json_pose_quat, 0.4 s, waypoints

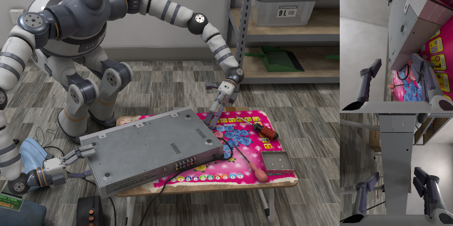R 480 -284 306, 35 94 0, 0 0 100, 85. L 640 142 344, 24 -94 -24, -24 18 -95, 75. Camera 1240 -698 1133, -55 57 -61, 72 70 0
{"right": {"position": [0.480, -0.284, 0.306], "rotation": [0.127, 0.127, 0.697, 0.694], "gripper": 0.085}, "left": {"position": [0.640, 0.142, 0.344], "rotation": [0.017, -0.171, 0.768, -0.617], "gripper": 0.075}}

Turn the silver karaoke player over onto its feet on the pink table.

{"right": {"gripper": 0.045}}
